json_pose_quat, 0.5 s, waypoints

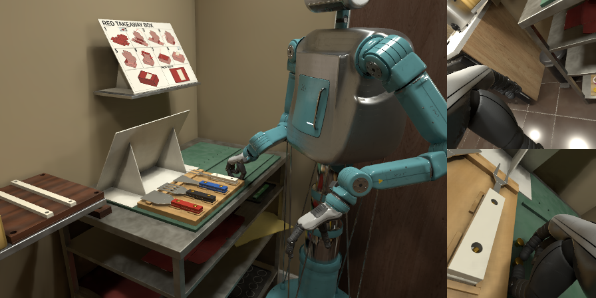R 325 -181 872, 4 -7 -100, 44 -89 8, 3, tips 18 34 106, 18 59 108, 6 44 69. L 270 330 885, 0 0 -100, -100 0 0, 96, tips 15 12 123, 21 -106 124, 4 -106 125. Base. Camera 699 999 1432, -25 -91 -32, -96 26 0
{"right": {"position": [0.325, -0.181, 0.872], "rotation": [0.037, 0.973, 0.228, 0.009], "gripper": 0.003, "thumb": [0.018, 0.034, 0.106], "index": [0.018, 0.059, 0.108], "middle": [0.006, 0.044, 0.069]}, "left": {"position": [0.270, 0.330, 0.885], "rotation": [0.000, -0.707, 0.707, 0.000], "gripper": 0.096, "thumb": [0.015, 0.012, 0.123], "index": [0.021, -0.106, 0.124], "middle": [0.004, -0.106, 0.125]}, "base": [0.000, 0.000, 0.000]}

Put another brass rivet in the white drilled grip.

{"right": {"gripper": 0.010, "thumb": [0.018, 0.029, 0.106], "index": [0.017, 0.065, 0.108], "middle": [0.006, 0.044, 0.072]}, "left": {"position": [0.270, 0.330, 0.884]}}
